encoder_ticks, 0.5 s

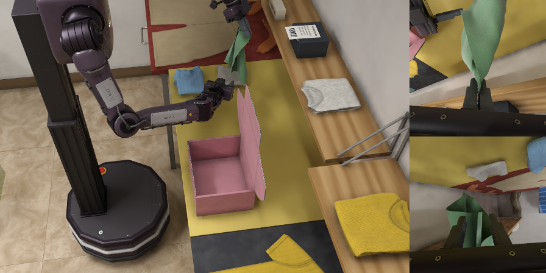R joints 12 15 -23 75 -42 -1 8, 553 14 167, 47 82 -34, -87 50 0, 38. L joints 86 33 -83 85 -61 -7 98, 635 45 377, 39 -39 -83, 65 76 -4, 2. Torso joints 908. Base. Camera 287 -1337 1397, 8 66 -75, 99 -14 -1
2186,2223,1782,2903,1567,2040,2140,38,3030,2422,1102,3011,1356,1969,3167,2,908,0,0,2048

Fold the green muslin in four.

2275,2174,1739,2791,1551,2057,2118,28,3030,2422,1102,3012,1356,1969,3168,0,908,0,0,2048
